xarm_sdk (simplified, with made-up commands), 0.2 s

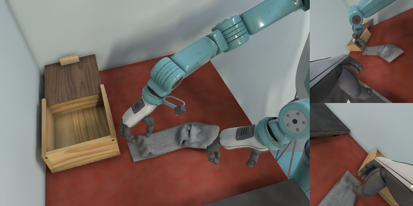R 697 -25 883, 0 -1 -100, 99 12 0, 31, tips 15 24 124, 21 70 126, 4 69 125. L 489 164 962, 0 0 -100, -88 47 0, 60, tips 15 -9 124, 21 -84 125, 4 -84 125. Base. Camera 696 521 1575, -7 -69 -72, -98 19 -9
right.set_servo_cartesian([696.6, -24.6, 883.2, 179.9, 0.4, 96.7])
right.set_gripper_position(270)
right.move_thumb(15.3, 23.9, 124.2)
right.move_index(21.0, 69.6, 125.6)
right.move_middle(4.2, 69.2, 125.0)
left.set_servo_cartesian([489.4, 164.2, 962.2, -179.8, 0.2, -118.0])
left.set_gripper_position(530)
left.move_thumb(14.8, -9.2, 124.1)
left.move_index(21.2, -83.7, 125.1)
left.move_middle(4.0, -84.3, 125.5)
base.move(0.0, 0.0, 0.0)

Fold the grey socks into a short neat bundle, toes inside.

right.set_servo_cartesian([699.7, -22.9, 863.5, 179.7, 0.2, 96.7])
right.move_thumb(15.3, 24.0, 124.2)
right.move_index(21.1, 69.8, 125.3)
right.move_middle(4.4, 69.6, 125.3)
left.set_servo_cartesian([489.9, 163.7, 961.8, -180.0, 0.2, -117.9])
left.set_gripper_position(527)
left.move_thumb(14.8, -9.2, 124.2)
left.move_index(21.2, -83.1, 125.1)
left.move_middle(4.1, -84.8, 125.5)
